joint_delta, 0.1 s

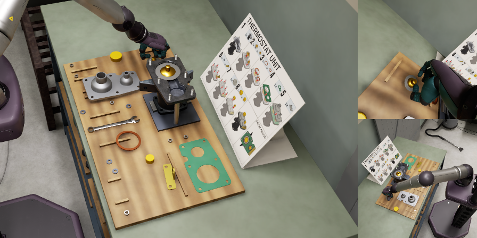R joints -48 70 -30 79 34 6 11, 631 271 850, 0 0 -100, 100 1 0, 14, tips 17 27 106, 17 67 107, 6 43 74, -10 40 66, -21 39 60. Torso joints 782. Base. Camera 175 -1045 2104, 26 61 -75, 94 -35 5

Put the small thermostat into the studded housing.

R505526507484503488504501t500499500i500501500m500500500r500500500l500500500 B500500500
